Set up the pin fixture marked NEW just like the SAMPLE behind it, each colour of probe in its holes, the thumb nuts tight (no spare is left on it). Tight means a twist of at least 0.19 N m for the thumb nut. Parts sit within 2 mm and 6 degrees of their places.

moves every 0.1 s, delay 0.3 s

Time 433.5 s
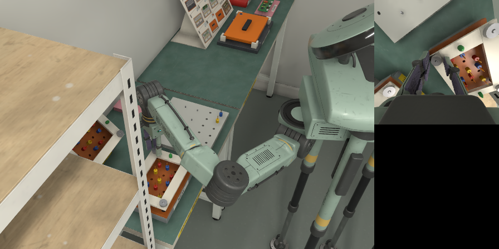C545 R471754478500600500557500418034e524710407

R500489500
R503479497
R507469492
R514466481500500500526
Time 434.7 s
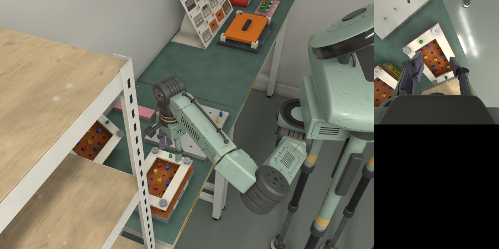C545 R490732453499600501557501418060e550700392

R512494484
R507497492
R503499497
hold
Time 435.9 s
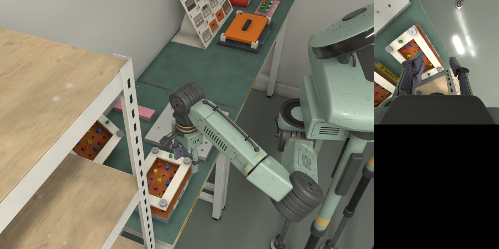C545 R499727442500600500557500418060e564698388

hold
hold
hold
hold
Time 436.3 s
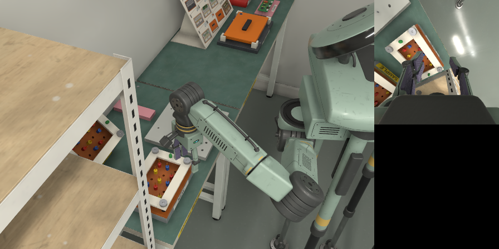C545 R499727442500600500557500418060e564698388

done
